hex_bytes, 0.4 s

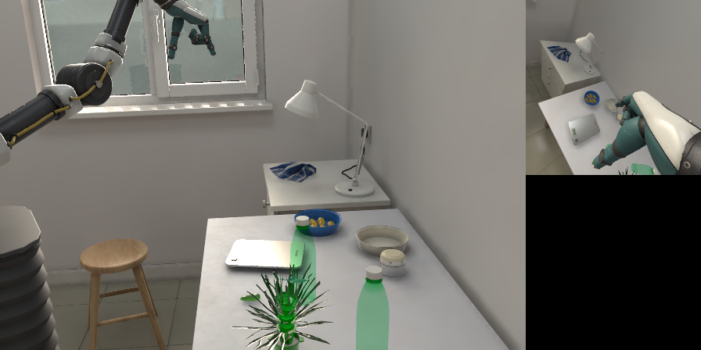R -186 123 1420, 0 100 0, 86 0 51, 71, tips 15 -12 123, 15 105 124, 6 43 76, -10 40 69, -22 38 62. Camera 726, -1 31 95, 100 4 0

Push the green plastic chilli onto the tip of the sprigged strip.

6C18F6A0683183FA3898080592580F8006DA80E800800800800800800800800800
